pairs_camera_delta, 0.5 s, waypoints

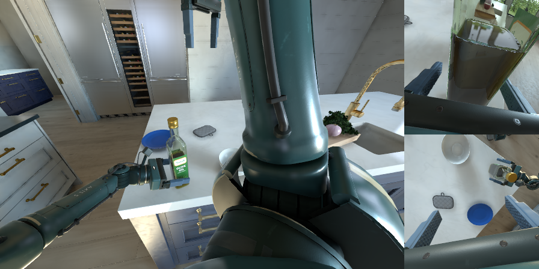R 2 -264 389, 0 84 54, -57 45 -69, 110. L -80 140 528, 87 4 50, 42 49 -76, 97. Camera 471, 0 -84 -54

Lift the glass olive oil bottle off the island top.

R: position x=+0 y=+0 z=+0 | L: position x=+6 y=+0 z=+4 rotation rx=+0.0 ry=-0.1 rz=+0.0 grip=-40
